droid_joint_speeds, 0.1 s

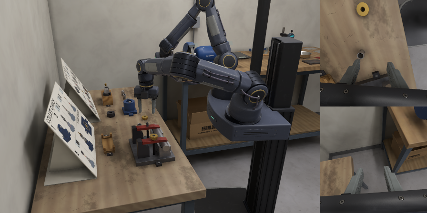R joints -3 18 -23 116 98 -53 126, 389 -487 1047, 6 -72 -69, -100 -8 0, 42. L joints 9 64 53 86 113 -76 -40, 500 26 959, 0 0 -100, -97 23 0, 55. Torso joints 581. Base. Camera 510 1313 1542, -5 -91 -40, -100 6 0

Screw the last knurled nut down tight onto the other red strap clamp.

[0.00, 0.00, 0.00, 0.00, 0.00, 0.00, 0.00, 0.62, -0.28, 0.12, -0.14, -0.19, 0.03, 0.07, 0.83, 0.50, 0.000, 0.000, 0.000, 0.00]
